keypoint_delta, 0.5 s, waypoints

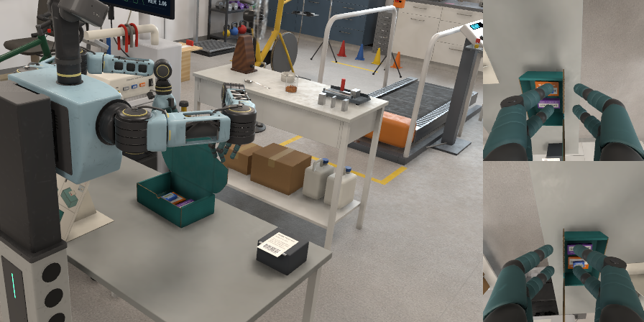R -10 727 1649, -8 100 6, -68 -1 -73, 28, tips 18 -22 131, 19 22 131, -19 22 131, -19 -22 131. L -234 728 1858, 6 100 -7, 68 1 73, 29, tips 19 22 131, 19 -22 131, -19 -23 131, -19 22 131. Base. Camera 968, 3 41 91, 100 -7 0

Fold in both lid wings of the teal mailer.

R500530500493500492507500508t500506500i500495500m500495500r500505500 L500525495493500492507500508t500495500i500506500m500505500r500495500 B500500500
